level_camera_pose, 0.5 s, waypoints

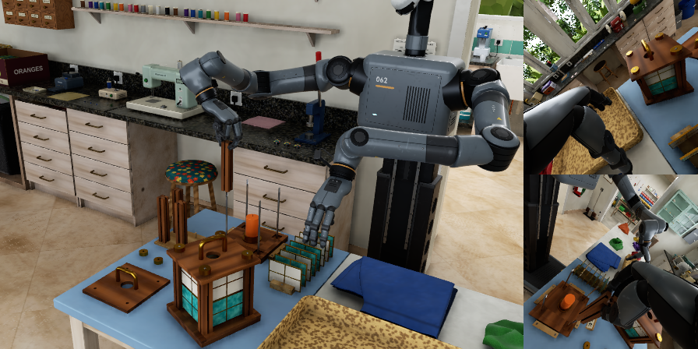R -86 469 1418, 1 100 1, 86 0 -51, 20, tips 17 28 123, 25 64 124, 6 65 124, -13 42 57. L 168 587 1111, 0 100 0, 53 0 85, 96, tips 17 13 122, 29 -106 123, 6 -107 125, -18 -107 121. Base. Camera 824, 1 37 93, 100 -3 0
R478617605501600501586500449020t500500500i500500500m500500500r500500500 L542647528500600500553500585096t500500500i500500500m500500500r500500500 B500500500

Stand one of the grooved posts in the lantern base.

R478650605501600502586500449006t502519494i499490497m500490496r500499500
